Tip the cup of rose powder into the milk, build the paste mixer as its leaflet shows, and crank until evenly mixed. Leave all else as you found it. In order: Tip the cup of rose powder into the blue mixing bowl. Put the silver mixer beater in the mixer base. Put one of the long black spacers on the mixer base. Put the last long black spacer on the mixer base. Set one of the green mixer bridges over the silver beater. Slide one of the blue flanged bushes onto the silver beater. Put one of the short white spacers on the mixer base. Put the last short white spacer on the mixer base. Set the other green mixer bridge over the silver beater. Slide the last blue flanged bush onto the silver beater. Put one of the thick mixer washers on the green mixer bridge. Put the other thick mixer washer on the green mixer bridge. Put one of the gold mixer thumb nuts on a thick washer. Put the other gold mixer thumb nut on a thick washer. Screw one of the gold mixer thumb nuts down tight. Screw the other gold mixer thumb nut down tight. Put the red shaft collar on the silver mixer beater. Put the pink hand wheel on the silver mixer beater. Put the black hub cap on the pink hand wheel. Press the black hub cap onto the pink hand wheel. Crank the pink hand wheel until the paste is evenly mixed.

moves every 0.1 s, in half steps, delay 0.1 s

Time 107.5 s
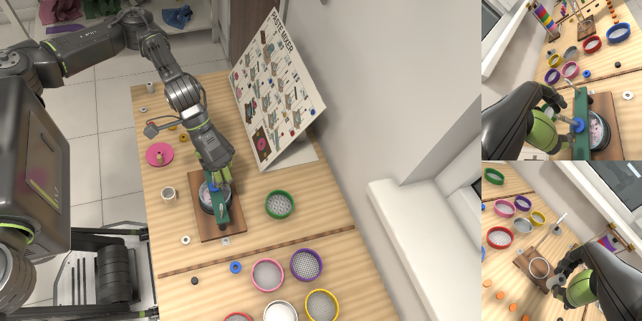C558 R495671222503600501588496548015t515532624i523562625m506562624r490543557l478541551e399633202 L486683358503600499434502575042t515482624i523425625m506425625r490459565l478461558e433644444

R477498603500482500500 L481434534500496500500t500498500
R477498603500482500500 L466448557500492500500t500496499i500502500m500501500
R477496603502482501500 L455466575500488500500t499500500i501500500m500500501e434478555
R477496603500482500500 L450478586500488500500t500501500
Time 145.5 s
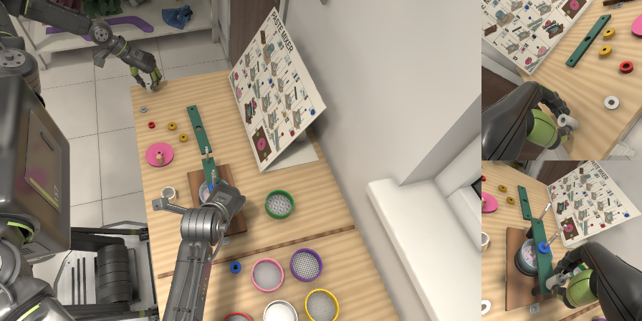C558 R491694336501600506537494593015t515532624i524562625m506561624r490543557l478541552e470645235 L424716464504600501401504510016t515470624i524440625m506439625r490459564l479461557e337627455

Lt500494499r500500497l501499498
Ll500500498
Rt500504499m501497500r500499500 Lr500500497l500500498
hold
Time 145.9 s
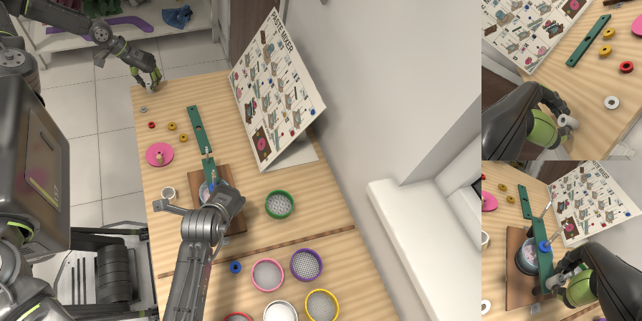C558 R491694336501600506537494593015t515532624i524562625m506561624r490543557l478541552e470645235 L424716464504600501401504510016t515470624i524440625m507439625r491460561l479460555e337627455

Rm500497499r500499501l500500501
Lr499499499l500499499
Lt501493498
Lr500499499l500499499
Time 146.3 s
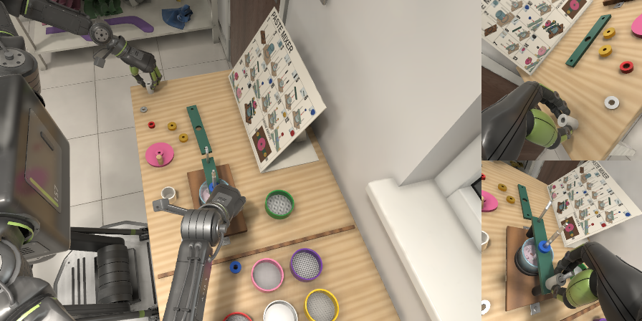C558 R491694336501600506537494593015t515531624i524562625m506561625r490542558l478541553e470645235 L424716464504600501401504510016t515470624i524440625m507439625r490459559l479460554e337627455

Lr500499499l500499499
hold
Lr500499499
hold
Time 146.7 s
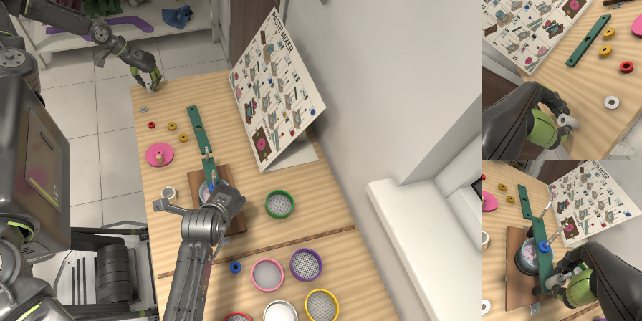C558 R491694336501600506537494593015t515531624i524562625m506561625r490542558l478541553e470645235 L424716464504600501401504510015t515470624i524440625m507439625r490458558l478459553e337627455

Lt501493498m499504498l500500499
Lr500500499
hold
Lt501492498i499503499
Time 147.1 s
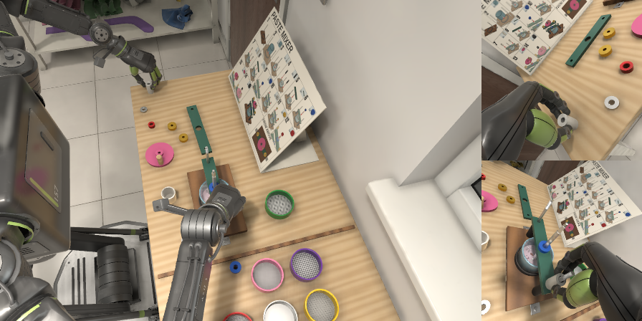C558 R491694336501600506537494593015t515531624i524562625m506561625r490542558l478541553e470645235 L424716464504600501401504510015t515470624i524440625m506440625r490458557l478459552e337627455

hold
Rt501505499 Lr499499499
hold
Rt500504499i499498500m500498499
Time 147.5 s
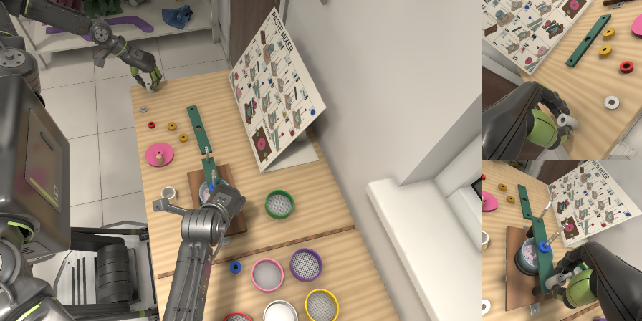C558 R491694336501600506537494593015t515531624i524562625m506561625r490542558l478541553e470645235 L424716464504600501401504510015t515470624i524440625m506440625r490457556l478459552e337627455

Rt500501500i500499500m500499500 L501490498
Rt500499500i500501500m500501500 L502480494
Rt500497500i500503500m500503500 L508464484500504500500
Rt500495500i500505500m500505500 L516448469500508500500
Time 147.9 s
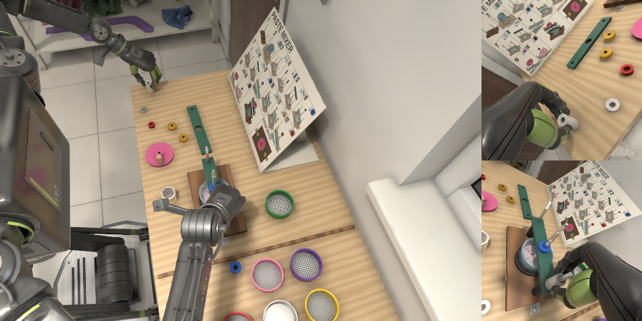C558 R491694336501600506537494593019t515529624i524563625m506563625r490542558l478541553e470645235 L425712463504600501401504511015t515470624i524440625m506440625r489457556l478459552e336626454

Rt500493500i500508500m500508500r500500502l501498502 L527436453500510500500
R499496498i500506500l501498503 L536428443500512500500e498498499
R499488498l500499502 L539426438500514500500
R500474500r500500502l500500502 L542426437500516500500
